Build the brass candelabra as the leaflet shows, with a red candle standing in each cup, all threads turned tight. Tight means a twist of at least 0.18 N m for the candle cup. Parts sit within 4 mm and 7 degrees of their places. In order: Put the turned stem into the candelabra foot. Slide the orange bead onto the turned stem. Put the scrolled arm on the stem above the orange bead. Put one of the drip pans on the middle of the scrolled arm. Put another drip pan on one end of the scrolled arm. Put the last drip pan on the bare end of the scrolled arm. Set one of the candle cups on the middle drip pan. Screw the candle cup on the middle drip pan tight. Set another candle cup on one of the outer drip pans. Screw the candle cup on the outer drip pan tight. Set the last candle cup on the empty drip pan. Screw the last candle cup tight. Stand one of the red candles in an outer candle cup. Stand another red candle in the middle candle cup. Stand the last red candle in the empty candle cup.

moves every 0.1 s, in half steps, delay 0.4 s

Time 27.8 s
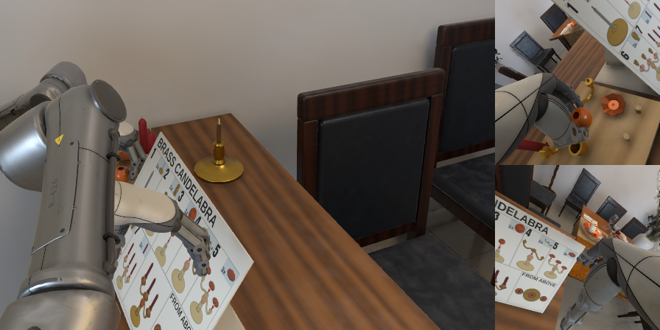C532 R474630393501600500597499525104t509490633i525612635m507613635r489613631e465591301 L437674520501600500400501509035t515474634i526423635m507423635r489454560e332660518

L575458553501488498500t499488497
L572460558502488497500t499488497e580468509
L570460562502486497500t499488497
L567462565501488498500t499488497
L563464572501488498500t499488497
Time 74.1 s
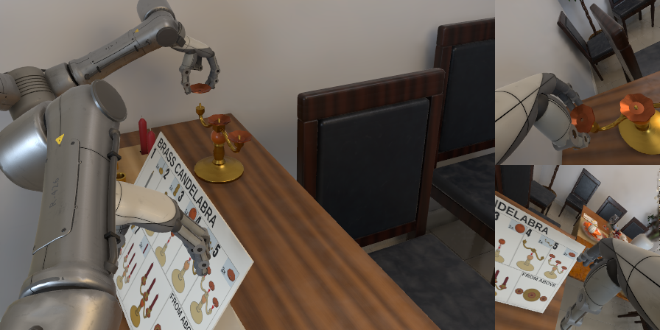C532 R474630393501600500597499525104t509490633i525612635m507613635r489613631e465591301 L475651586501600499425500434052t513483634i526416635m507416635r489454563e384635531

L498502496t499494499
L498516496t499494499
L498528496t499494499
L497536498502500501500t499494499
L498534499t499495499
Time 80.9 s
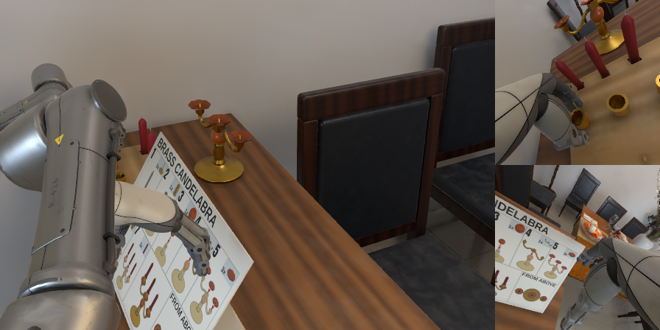C532 R474630393501600500597499525104t509490633i525612635m507613635r489613631e465591301 L414688565500600500421499438045t514480634i526419636m507419635r489456571e322666508

Lt500503500i500506500m500500499
Lt500498499i499502499m500503499
Lt500493498i499504498m500506498r500500498
Lt501488497i499504498r500500497
Lt501491498i499503499m500504499r500500497
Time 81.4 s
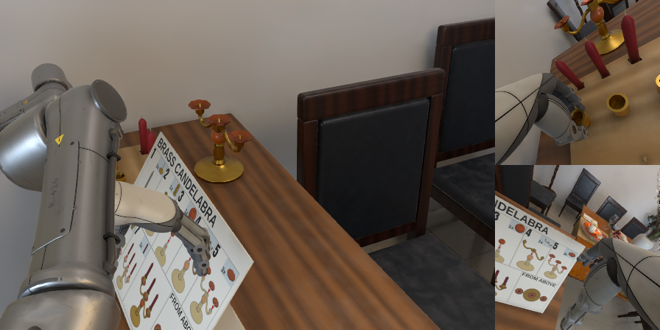C532 R474630393501600500597499525104t509490633i525612635m507613635r489613631e465591301 L414688565500600500421499438026t515471635i526430636m507429636r489456571e322666508

Lt501491498i499504499r500500497
Lt501491498r500500497
Lt501491498m500505498r500500497
Lt501491498r500500497
Lt501491498r500499497
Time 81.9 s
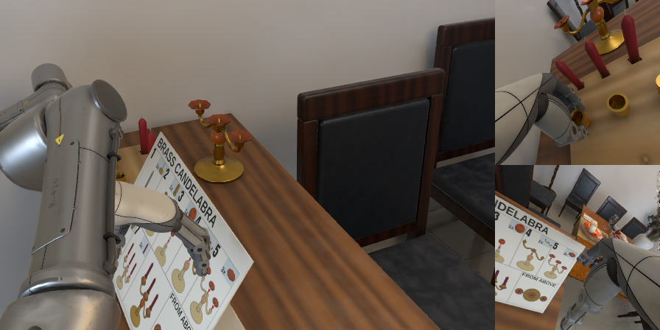C532 R474630393501600500597499525104t509490633i525612635m507613635r489613631e465591301 L414688565500600500421499438025t515471634i526431635m507430635r489456568e322666508

Lt501490498r500499497
Lt501490498
Lt501490498r500499498
L498496499t501490498i499505499m500506498
Lt501489498r499499499
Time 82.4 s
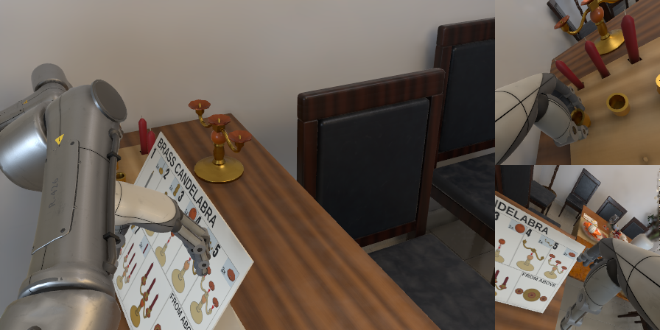C532 R474630393501600500597499525104t509490633i525612635m507613635r489613631e465591301 L414688565500600500421499438025t515471634i526431635m507430635r489456564e322666508

Lt501489498r499499499
L498496499t501489497
Lt501489497
Lt501488497
Lt501488497
Lt500488497i500506498
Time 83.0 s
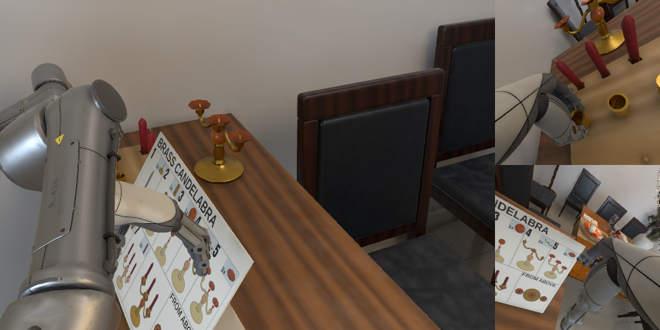C532 R474630393501600500597499525104t509490633i525612635m507613635r489613631e465591301 L414688565500600500421499438025t515471634i525431635m507430635r489454560e322666508

L498496499t500488497
L498484499t500488497
L500472500t500488497i499505499
L506466509500492500500t500488497m499507497
L514462523500484500500t501488497
L526456548502476501500t501488497
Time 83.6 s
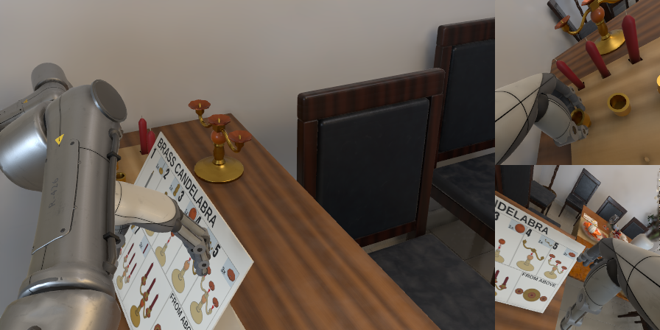C532 R474630393501600500597499525104t509490633i525612635m507613635r489613631e465591301 L414687566500600500421499438024t515471634i526431635m507430635r488454560e322666508

L539450568502470501500t501488497m500506498
L549448575501468498500t501488497
L556448575503468499500t500488497
L561448568502466501500t500488498
L566448560502466501500t500488497
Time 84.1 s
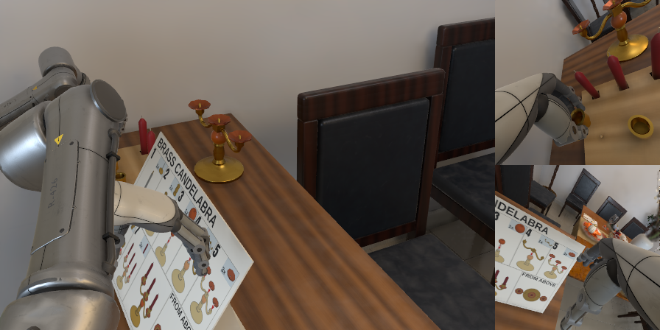C532 R474630393501600500597499525104t509490633i525612635m507613635r489613631e465591301 L418678573499600500431499428024t515471634i526431635m506430635r488454560e329663514

L572448554503464499500t500488497
L576452545503464499500t500488497
L577454528504464500500t500488497
L578454515503464502500t500489497
L579456499502464501500t500489497
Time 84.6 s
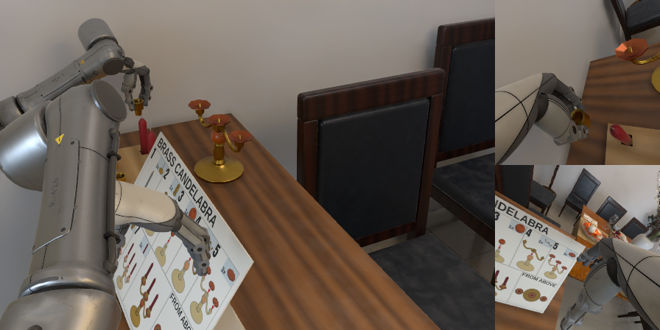C532 R474630393501600500597499525104t509490633i525612635m507613635r489613631e465591301 L434665592499600499456499410024t515471634i526431635m507430635r488454560e355654525

L581460486503462499500t500488497
L583466468503464499500t500488497
L583468453502464501500t500488497
L576474437502466501500t500488497
L571478427502468501500t500488497
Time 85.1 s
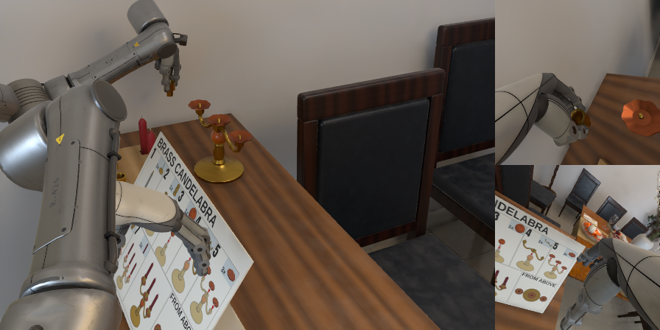C532 R474630393501600500597499525104t509490633i525612635m507613635r489613631e465591301 L455654598499600499489499401024t515471634i526431636m507430635r488454560e384640527

L567486419502470501500t500488497
L560490415502472501500t500488497
L550500416500478500500t500488497
L539508421500484500500t500488497
L523516446500492500500t500488497
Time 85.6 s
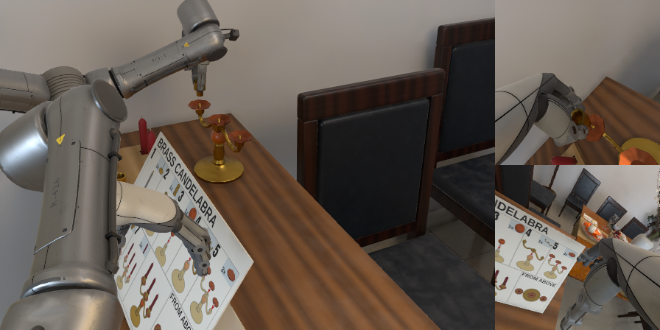C532 R474630393501600500597499525104t509490633i525612635m507613635r489613631e465591301 L477648583498600499521500402024t515471634i526431636m507430635r488454560e409628517

L509516475t500488497
L500512493t500488497m500507497
Lt500489497
Lt500488497
Lt500488497
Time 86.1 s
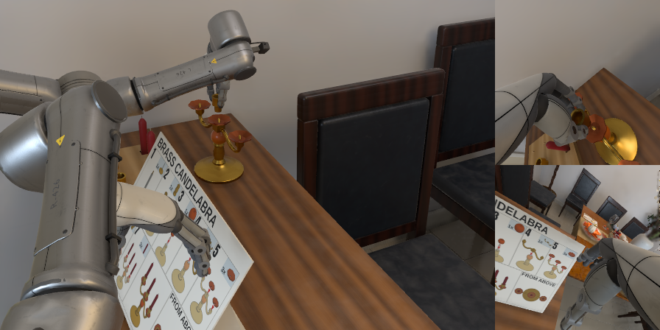C532 R474630393501600500597499525104t509490633i525612635m507613635r489613631e465591301 L488650565498600500536501407024t515471634i526431636m507430635r488454560e421625504

Lt500488497
Lt500488497
Lt500488497
L495498497t500488497
Lt500488497
L497498498t500488497
Lt500488497
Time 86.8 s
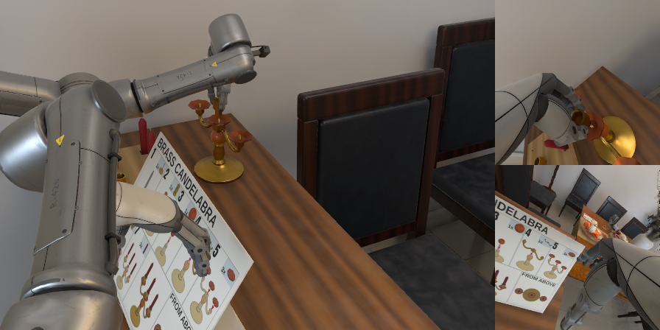C532 R474630393501600500597499525104t509490633i525612635m507613635r489613631e465591301 L488652565498600500536500407024t515471634i526431635m507430635r488454560e421626503

Lt500488497
L498500499t500488497
L498504499501500498500t500488497e498498503
L497506498t500488497
L496508500499500497500t500488497
L498508499t500488497
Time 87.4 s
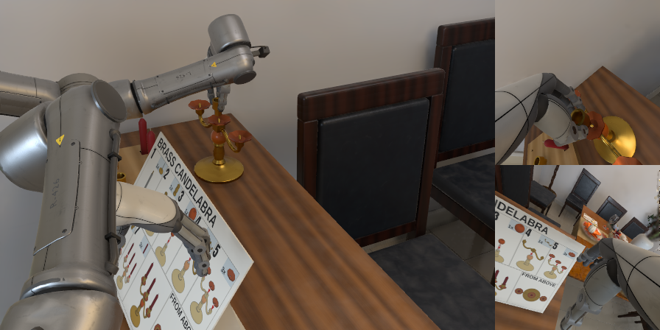C532 R474630393501600500597499525104t509490633i525612635m507613635r489613631e465591301 L488652565498600500536500407024t515471634i526431635m507430635r488454560e421626503

L498508499t500488497
L497508498501500498500t500488497
L497508498t500488497
L496504500t500488497
Lt500488497
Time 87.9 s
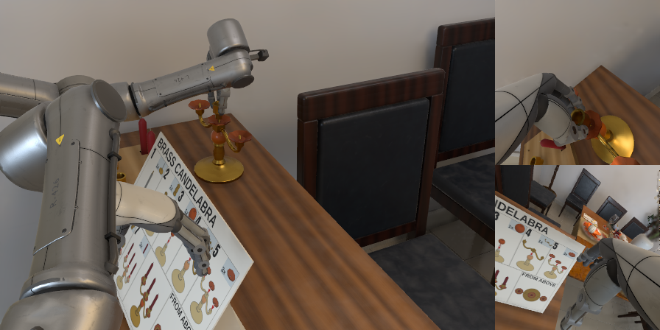C532 R474630393501600500597499525104t509490633i525612635m507613635r489613631e465591301 L488655565500600500536500407024t515471634i526431635m507430635r488454560e420628504

Lt500488497m500506498
Lt500488497
L498498499500502500500t500488497
L498498499500518500500t500488497
L498498499500540500500t500488497
L498498499500566500500t500488497
L498500499500586500500t500488497
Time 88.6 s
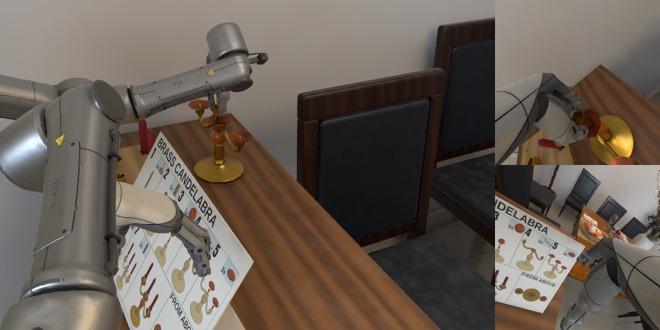C532 R474630393501600500597499525104t509490633i525612635m507613635r489613631e465591301 L488656565500600500536500407024t515471634i526431635m507430635r488454560e419629504

L497500498500594500500t500488497
L497500498498596499500t500489498e429526547
L498500499498596499500t500489497
L498500499498596499500t500489497
L497498498498596499500t500488497
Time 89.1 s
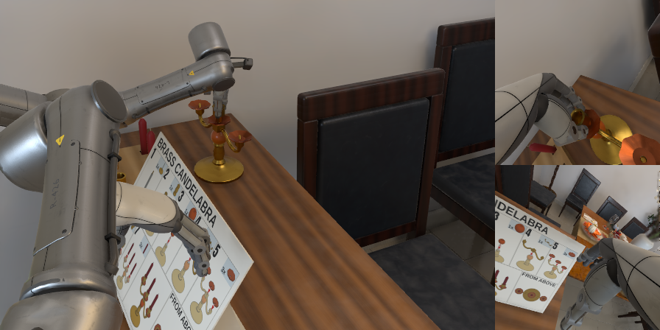C532 R474630393501600501597499525104t509490633i525612635m507613635r489613631e465591301 L488656565500600500490500400024t515471634i526431635m507430635r488454560e409638509

L497498498498596499500t500488498
L498500499497596498500t500489498
L497500498497596498500t500488497
L497500498498596499500t500488497
L498500499498594499500t500488497
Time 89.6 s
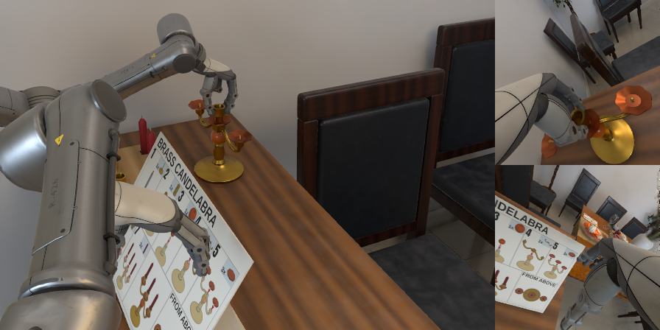C532 R474630393501600500597499525104t509490633i525612635m507613635r489613631e465591301 L488656564499600501416500445024t515471634i526431635m507430635r488454560e392641521

L498498499498576499500t500489498
L497498498497554501500t500491498i499504499m500505498
L497498498497530501500t500497500i500501500m500501500
L497498498497508501500t500500499i500499500m500499500
L497498498500482500500t500501500
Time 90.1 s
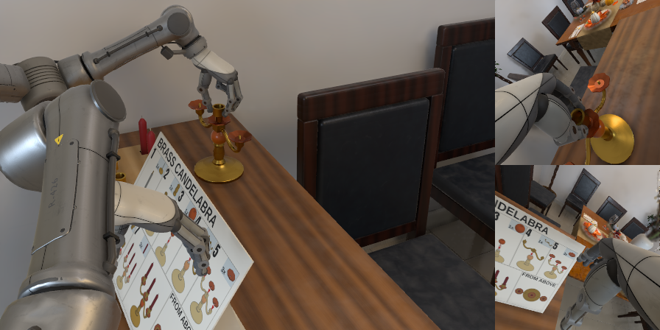C532 R474630393501600500597499525104t509490633i525612635m507613635r489613631e465591301 L488656564500600501405499531024t515471634i526431635m507430635r488454560e393626531

L497500498500458500500i500499500m500499500
L498500499500432500500t500501500i500499500m500499500
L498498499500412500500t500503500i500497500m500497500e464570482
L498498496500402500500i500497500m500497500
L499498497501398498500
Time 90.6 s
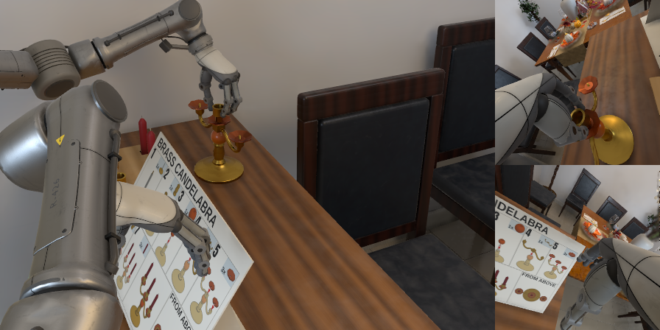C532 R474630393501600500597499525104t509490633i525612635m507613635r489613631e465591301 L488656564500600500413500549027t515472634i526430636m507429635r488454560e397620531

L499498497501398498500t500499500i500497500r500501503
L499496497502400501500t500499500i499498500m500499500r500501506
L499498497502400501500
L501498498502400501500r501501506
L499498497502400501500r501501505
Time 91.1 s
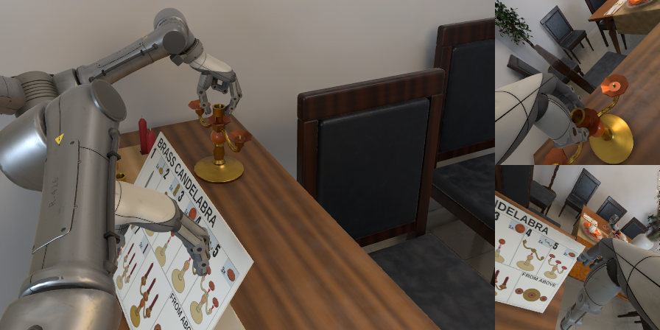C532 R474630393501600500597499525104t509490633i525612635m507613635r489613631e465591301 L488657565500600499404500473033t514475634i527426636m507425635r488454560e389637527

L498496496501400503500r501501505
L498496496502398504500r500501503
L499496497502402504500t500498500i500503500m500502500
L498496496503422502500t501495500i500506500m500505500
L496496495502444501500i500506500m500505500
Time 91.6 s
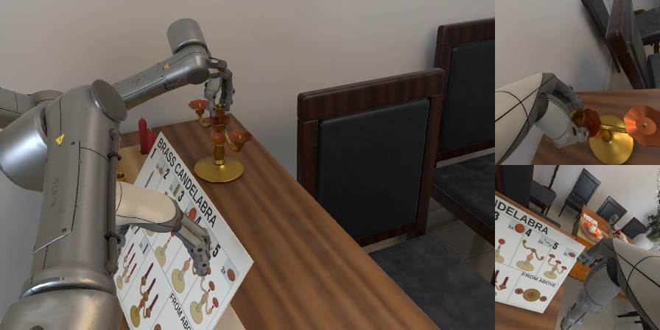C532 R474630393501600500597499525104t509490633i525612635m507613635r489613631e465591301 L488657565501600499464499407034t514474634i526424636m507425635r489456568e401641514

L495496497501470503500t500499500i500501500m500501500
L496496500501492503500t500495499i500501499m500501499r500500499
L497498501500518500500t501491497i499504498m500503498r500500497
L498498499500542500500t501488497i499505498m500504498
L497498501500568500500t501488497i499506499m500505499r500500497
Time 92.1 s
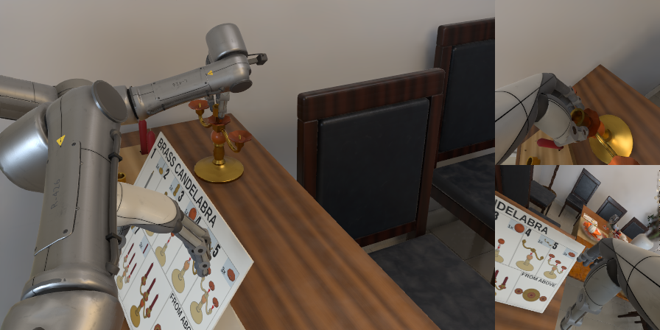C532 R474630393501600500597499525104t509490633i525612635m507613635r489613631e465591301 L488657565501600500539500408028t515472634i526429636m507428636r489457571e420628504

L497498501500588500500t501489498r500500497e428554541
L497498501500596500500t501489498r500500497
L497498501498598499500t501489498r500500497
L498498499498600499500t501488497r500499497
L498498499498600499500t501488497r500499497
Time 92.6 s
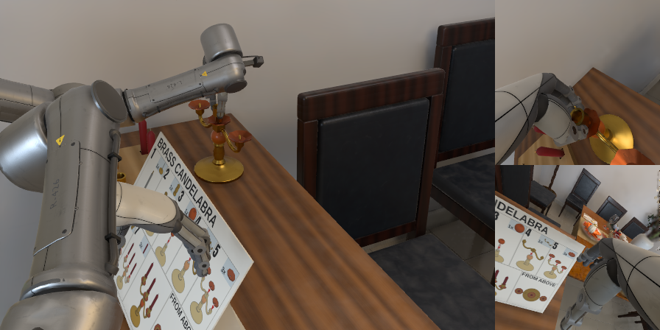C532 R474630393501600500597499525104t509490633i525612635m507613635r489613631e465591301 L488657565500600500515500401025t515471634i525430635m507429635r489457568e414634506

L498498499498600499500t500488497r500499497
L498498499499600497500t500489497
L498498499497600498500t500489497r500499498
L498498499497598498500t500488497
L498498499498598499500t500489497r500498499
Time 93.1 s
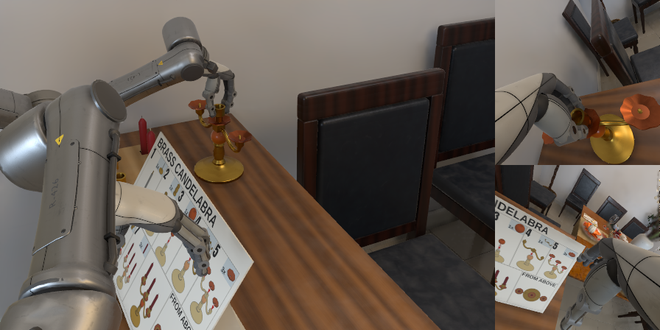C532 R474630393501600501597499525104t509490633i525612635m507613635r489613631e465591301 L488657565499600500431499427025t515471634i525430635m507429635r489456563e395642518

L499498497498596499500t500489497
L499496497497578498500t500489497
L499496497497556498500t500491498i500503499m500503499
L498496496498532499500t500497500i500501500m500501500
L498496496500510500500t500499500i500499500m500499500
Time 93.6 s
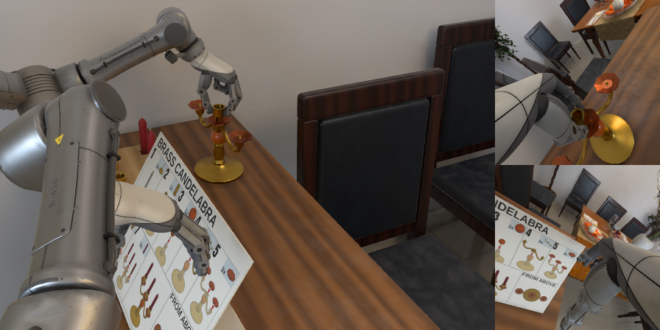C532 R474630393501600500597499525104t509490633i525612635m507613635r489613631e465591301 L488657565499600501401499511025t515471634i525430635m507430635r489454561e390631530

L498496496500484500500t500501500m500499500
L498498499500458500500i500499500m500499500
L498498499500432500500i500498500m500498500
L498498496500412500500t500502500i500497500m500497500
L498498496500402500500
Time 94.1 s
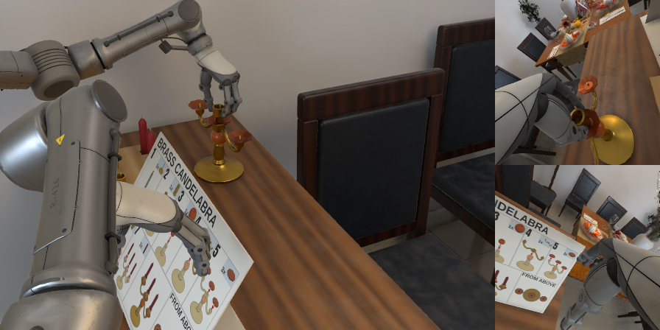C532 R474630393501600500597499525104t509490633i525612635m507613635r489613631e465591301 L488657564500600500415500552027t515472634i526430635m507429635r489453560e398619531

L499498497500402500500e500554464
L499500497500402500500i500498500m500499500r500502504
L499498497502400501500m500499500r500503507
L499498497502400501500m500499500r500503507
L499498497502400501500r500501506
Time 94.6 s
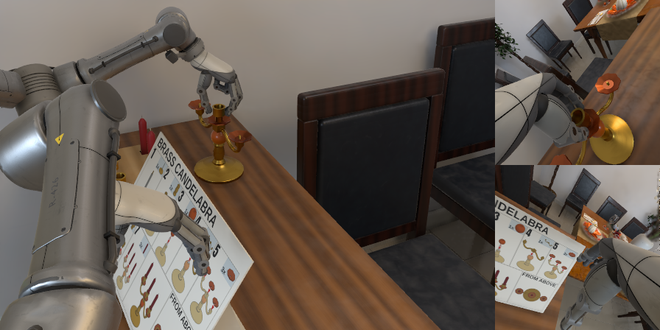C532 R474630393501600500597499525104t509490633i525612635m507613635r489613631e465591301 L488657565500600500401500490032t515474634i526426635m507426635r489453560e388634529

L497498498502400501500t500499500r500500504
L497498498503400502500r500500503
L498498496502402504500
L498496496501404503500t500498500i500502500m500502500r500500501
L498496496501422503500t500499500i500505500m500505500
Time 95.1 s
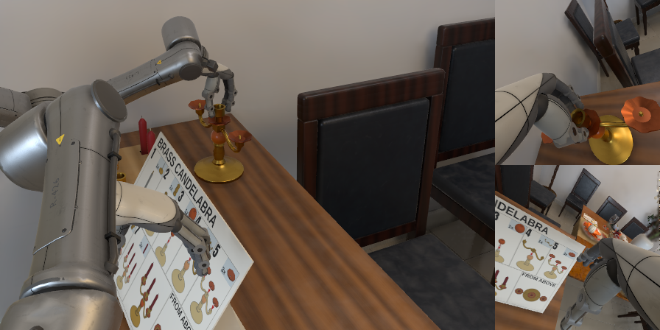C532 R474630393501600500597499525104t509490633i525612635m507613635r489613631e465591301 L488657565501600499448499415034t514475634i526424635m507425635r489457568e397641517

L497496498502444504500t500501500i500505500
L495498497501470503500t500499500i500501500m499500500
Lt501494499i500501499m500501499r500500499
Lt501488498i499503499m500504498r500500497
Lt501487497i499505498m500505498
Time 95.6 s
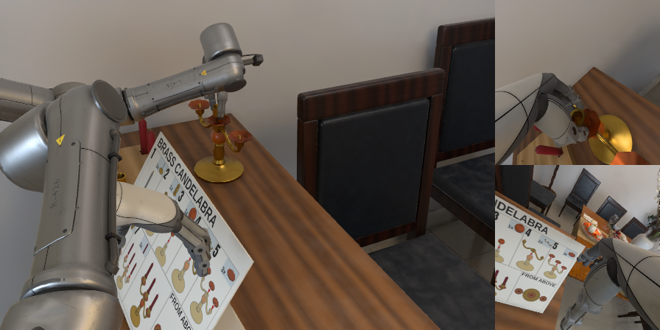C532 R474630393501600500597499525104t509490633i525612635m507613635r489613631e465591301 L488657565501600500531499405031t515474634i526426636m507427635r489456571e417631505

L498496499500504500500t501488497i499505499r500500497
L497496501500520500500t501488497m500504499r500500497
L497496501500540500500t501489498r500500497
L496496502500566500500t500489498r500500497e443548532
L496498502500588500500t500489498i500506499r500499497
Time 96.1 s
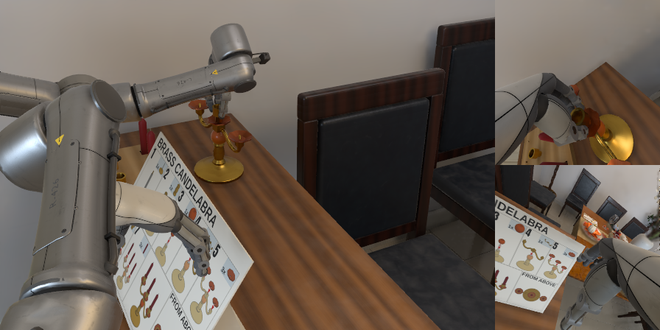C532 R474630393501600500597499525104t509490633i525612635m507613635r489613631e465591301 L488657564500600500543500410026t515471634i525429635m507429634r489456569e421627503

L497498501500598500500t501488497i500505499r500499497
L497498501498600499500t501488497r500499497
L497498501499600497500t500488497
L497498501499600497500t500489497r500499498e435502553
L497498501498600499500t500489497
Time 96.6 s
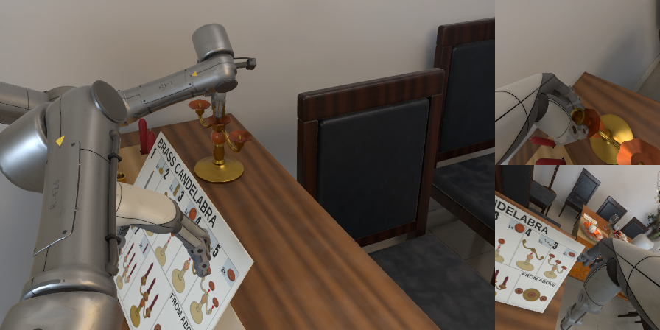C532 R474630393500600501597499525104t509490633i525612635m507613635r489613631e465591301 L488657565500600500499500400026t515471634i525430635m507430635r489456564e409637510

L498498499498600499500t500489497r500498499
L498498499499600497500t500489498
L498498499499600497500t500489498
L497498498498600499500t500489498
L497498498498596499500t500489497
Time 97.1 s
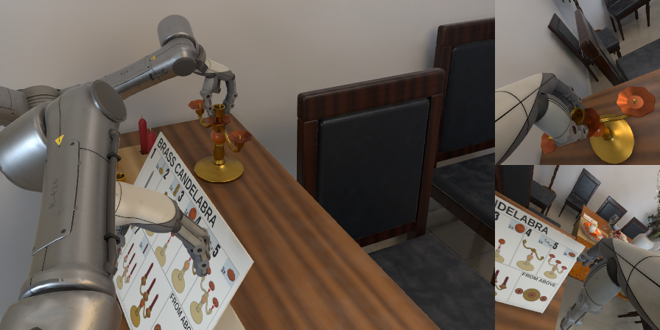C532 R474630393501600501597499525104t509490633i525612635m507613635r489613631e465591301 L488657565499600500420499441025t515471634i526429635m507429635r489454561e392641522

L498496496497578498500t500489497
L498496496498556499500t500492498i499504499
L498496496500532500500t500497500i500501500m500501500
L498496496500508500500t500500501i500499500m500499500
L498496496500484500500t500501500
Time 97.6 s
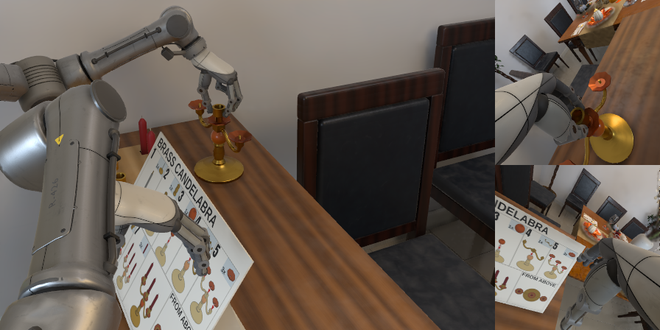C532 R474630393501600500597499525104t509490633i525612635m507613635r489613631e465591301 L488657565499600501404499528025t515470634i526429635m507429635r489453560e391626532

L497498498500460500500i500499500m500499500
L497498498500432500500t500501499i500499500m500499500
L497498498500412500500t500502500i500497500m500497500e463568483
L498498499501402498500i500497500
L499498497501400498500
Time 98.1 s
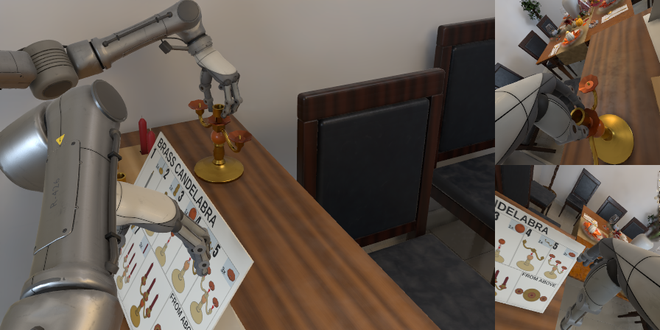C532 R474630393501600500597499525104t509490633i525612635m507613635r489613631e465591301 L488657565500600500412500548028t515472635i526428635m507428635r489453560e396620532

L500498496501400498500t500501500r500502504
L499498497502400501500r500501505
L499498497502400501500r500501506
L499498497502400501500r500501506
L499498497502400501500r500501505
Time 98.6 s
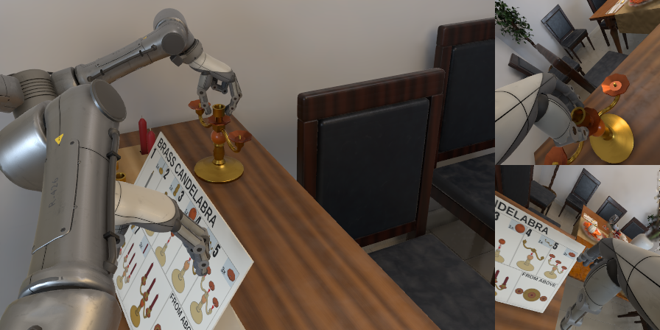C532 R474630393501600500597499525104t509490633i525612635m507613635r489613631e465591301 L488657565500600499404500472033t515474634i526424635m507425635r489453560e387636528

L498498496502400501500i499500500r500502504
L498496496502400504500
L498496496502404504500t500498500i500502500m500501500
L498496496502422504500t500499500i500505500m500504500r500500501
L498496496501444503500i500505500
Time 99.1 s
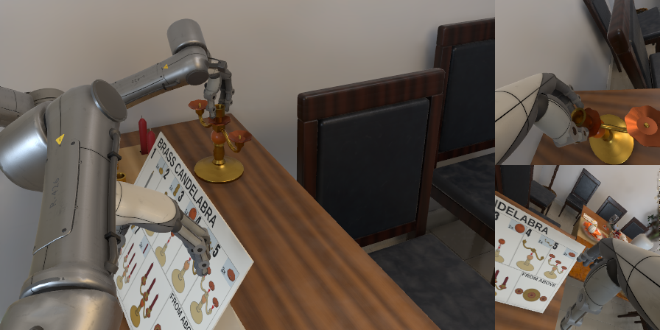C532 R474630393501600500597499525104t509490633i525612635m507613635r489613631e465591301 L488657565501600499465499406034t514474634i526424636m507425635r489455569e400640515

L497496498502470501500i500505500m500504501
L497496498502494501500t500496499i500501500m500499500
L497498498500518500500t501490498i500502499m500502499r500500498
L497498501500540500500t501486497i499504498m500504498r500500497
L497498501500568500500t501487497i499506498r500500497e443548532
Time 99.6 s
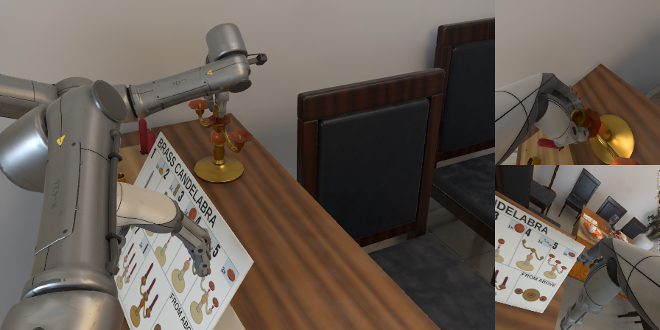C532 R474630393501600500597499525104t509490633i525612635m507613635r489613631e465591301 L488657565500600499540499408030t514474634i526428636m507428635r489457571e419628505

L497498501500590500500t501488498r500500497
L497498501500598500500t501488498r500500497
L497498501498598499500t501488498r500500497
L498498499498600499500t501488497r500500497
L498498499499600497500t500489497r500499497e436502551
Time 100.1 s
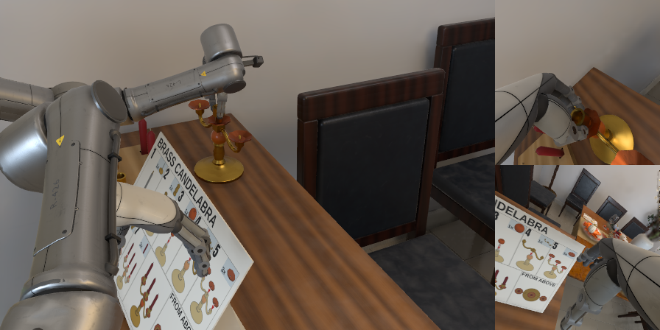C532 R474630392501600501597499525104t509490633i525612635m507613635r489613631e465591301 L488657565500600500516500401025t515471634i525430635m507430634r489456569e413634508

L497498501499600497500t500489497r500499497
L497498498498600499500t500489497r500499497
L497498498498600499500t500489498
L498498499498600499500t500490497m500504498r500499498
L497498498498600499500t500490497
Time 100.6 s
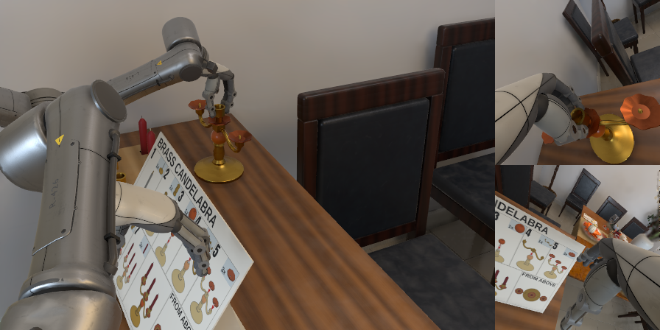C532 R474630393501600501597499525104t509490633i525612635m507613635r489613631e465591301 L488657565499600500432500427025t515471634i525429635m507430635r489456564e394641520

L497498498498596499500t500490498r500498499
L498496496497578498500t500490498
L498496496497556498500t500493498i499505499m500503499
L498496496498532499500t500497499i500501500m500501500r500501500
L496496495500510500500t500500499i500499500m500499500
